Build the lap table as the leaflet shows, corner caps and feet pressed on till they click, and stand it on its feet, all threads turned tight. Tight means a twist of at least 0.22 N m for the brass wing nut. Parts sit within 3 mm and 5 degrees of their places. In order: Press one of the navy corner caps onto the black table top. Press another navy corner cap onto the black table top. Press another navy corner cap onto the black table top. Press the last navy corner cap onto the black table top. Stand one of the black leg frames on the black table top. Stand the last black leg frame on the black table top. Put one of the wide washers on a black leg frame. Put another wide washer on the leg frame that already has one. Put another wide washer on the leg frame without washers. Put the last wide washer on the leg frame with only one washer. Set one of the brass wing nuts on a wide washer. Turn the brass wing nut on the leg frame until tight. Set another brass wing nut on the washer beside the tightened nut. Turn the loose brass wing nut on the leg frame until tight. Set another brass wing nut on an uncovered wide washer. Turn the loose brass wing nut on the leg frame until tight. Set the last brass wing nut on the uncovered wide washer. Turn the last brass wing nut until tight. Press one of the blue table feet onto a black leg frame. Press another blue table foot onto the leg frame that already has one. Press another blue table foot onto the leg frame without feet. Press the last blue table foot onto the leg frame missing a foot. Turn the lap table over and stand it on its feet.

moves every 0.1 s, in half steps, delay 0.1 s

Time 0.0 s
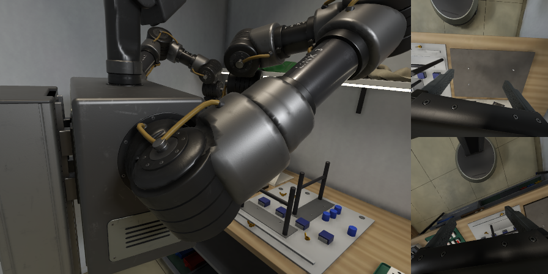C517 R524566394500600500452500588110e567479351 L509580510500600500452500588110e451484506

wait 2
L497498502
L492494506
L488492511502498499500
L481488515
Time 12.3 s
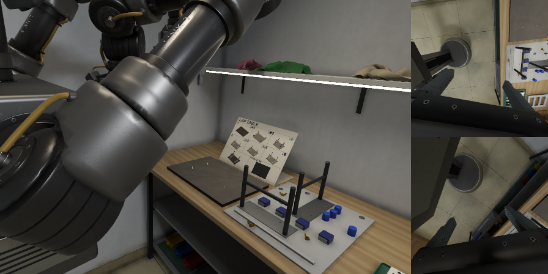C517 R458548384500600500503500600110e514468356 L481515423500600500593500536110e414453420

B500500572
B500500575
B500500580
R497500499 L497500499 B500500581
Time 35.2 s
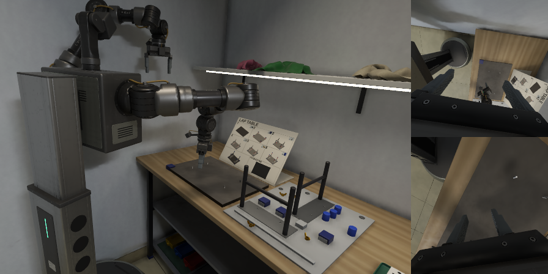C517 R504622527494600500518501598053e543529483 L439515574500600500583500556110e374452555

R604474428498562504500
R605474427498562501500
R606478424498562501500
R607480423498562501500
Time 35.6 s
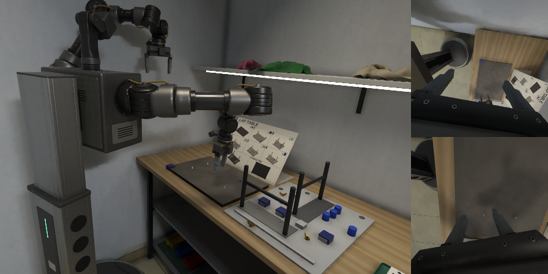C517 R526616511491600503559503581056e546528454 L439515574500600500583500556110e374453556

R606486421499562503500
R606488421501562502500
R603492424502560499500
R603496424500558500500
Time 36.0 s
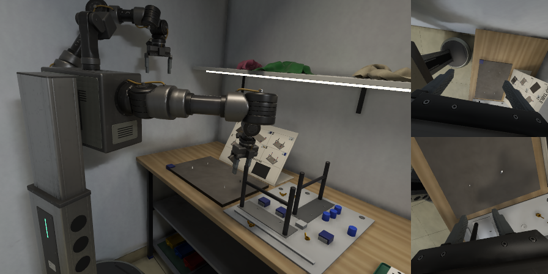C517 R548613494491599507589504546056e543531432 L439515574500600500583500556110e374453556

R602500422500558500500
R601502418502558499500
R599504412502556499500
R598506410502556499500
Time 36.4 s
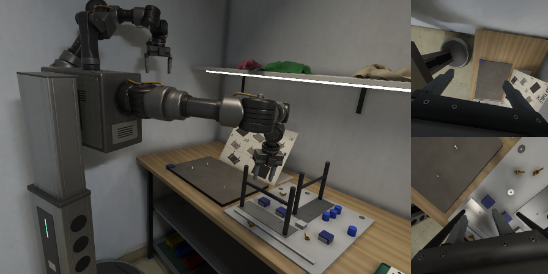C517 R569613477494599511600505505056e539533420 L439515574500600500583500556110e374453556

R594510408501554497500
R593514409502550496500
R594518408501550494500
R594522408500548493500
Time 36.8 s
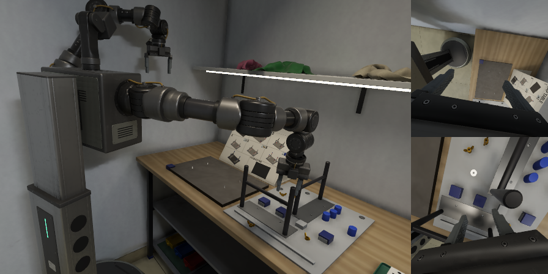C517 R588614457500599515594505466056e538535417 L439515574500600500583500556110e374453556

R594528408502548492500
R592532412502548489500e519506548
R580538425502542489500e519516555 Le500500500
R562538445500534490500e514532549
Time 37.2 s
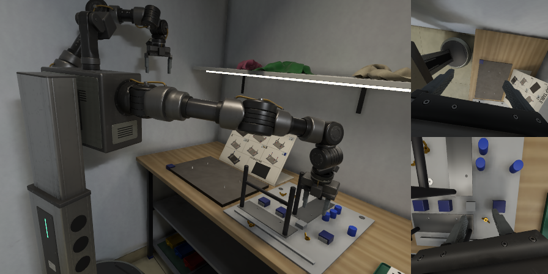C517 R607620437509598515576503435056e541536424 L439515574500600500583500556110e374452556

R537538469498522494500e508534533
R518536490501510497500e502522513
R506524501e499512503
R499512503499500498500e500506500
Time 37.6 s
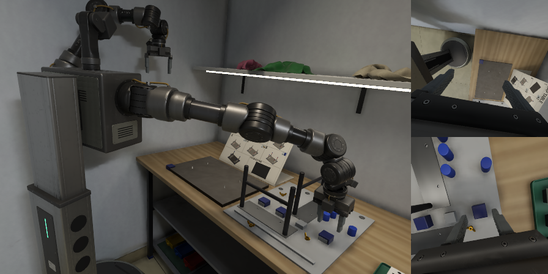C517 R615628428515598513563501423056e543542431 L439515574500600500583500556110e374453555

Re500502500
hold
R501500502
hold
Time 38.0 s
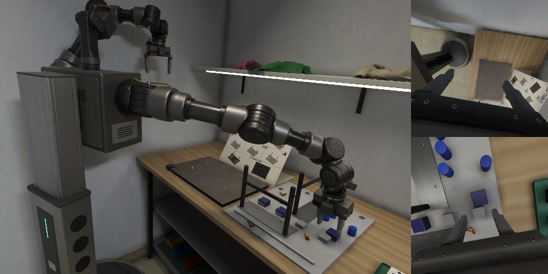C517 R615629429516598513563500423056e543542431 L439515574500600500583500556110e374452556

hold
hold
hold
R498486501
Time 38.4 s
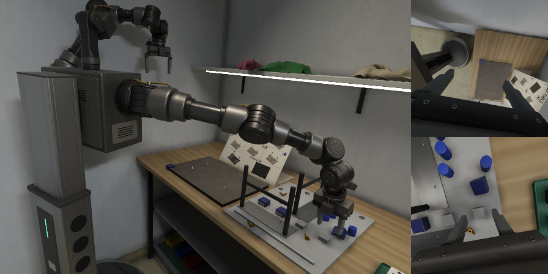C517 R616629429516598513563500423056e543542431 L439515574500600500583500556110e374452556

R501472502
R508472504503502498500
R518480512507502493500
R534492520511504488500
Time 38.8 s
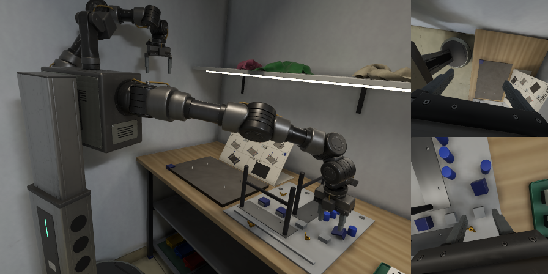C517 R616625429517598514563500422056e543541431 L439515574500600500583500556110e374452556

R545500527513504484500
R542508525511504485500
R530512518509504489500
R516516509
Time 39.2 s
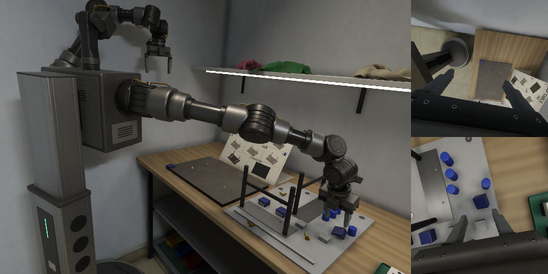C517 R624625434527594521561500421056e543543432 L439515574500600500583500556110e374452556

R507518503502502496500
R500516500
R499510498
hold
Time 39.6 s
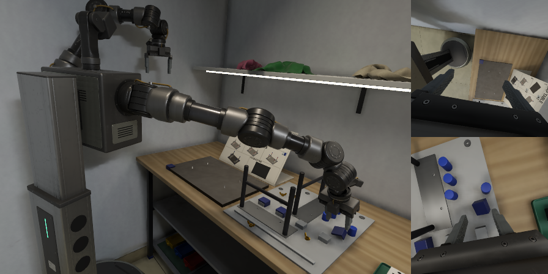C517 R626629435530593522560500420056e542546432 L439515574500600500583500556110e374452556

hold
hold
R498484501
R500472500501504502500
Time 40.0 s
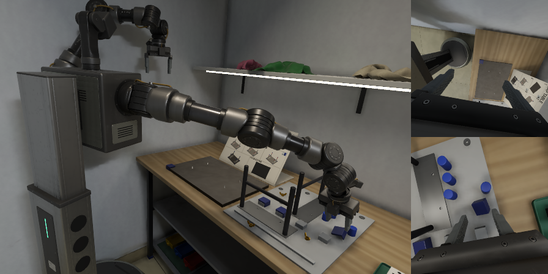C517 R626629435530593522560500420056e542546432 L439515574500600500583500556110e374452556

R500474500505518504500
R502488503509534506497
R504498502512546506500
R505504504513554508497
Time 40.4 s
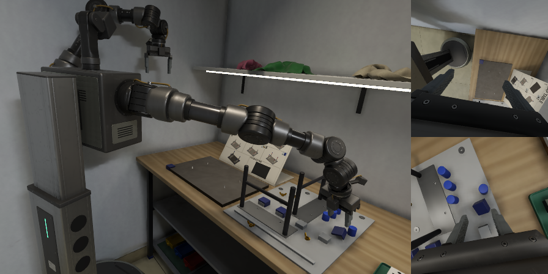C517 R627625435531593522546505411053e543543431 L438515574500600500583500556110e374452556

R505504504517560510500
R503506505518564509500
R504504502517560507500
R504500502515552507500e499500498
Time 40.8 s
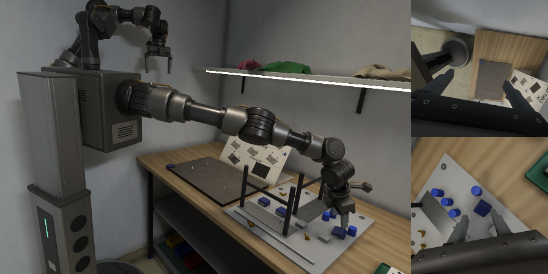C517 R628626436534592518503519402050e542544432 L439516574500600500583500556110e374452556

R505500504515552507500
R503500505517556507497
R504500502516554506500
R503500501515548504500
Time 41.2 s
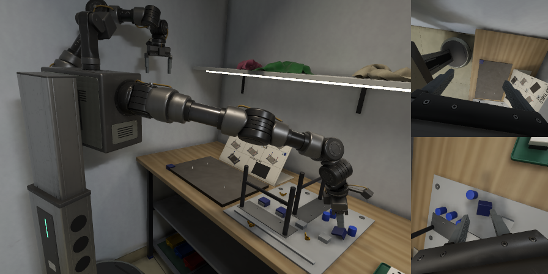C517 R629626436536592516464529411047e542545432 L439515574500600500583500556110e374453555

R503502501512544504500
R501504502512538504500
R502514503508526502500
R501520502503512501500
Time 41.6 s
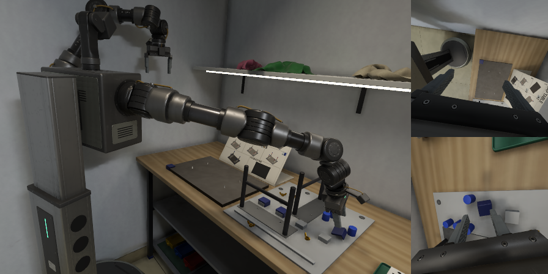C517 R629627437538592513439535429047e542545431 L439515574500600500583500556110e374453555

R500516500500504500500
R499508498
R500502500
hold
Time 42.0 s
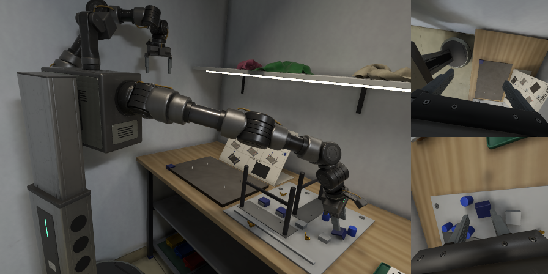C517 R629630437538592512437536431047e542547432 L439515574500600500583500556110e374453555

hold
hold
hold
R496508501
R491518501
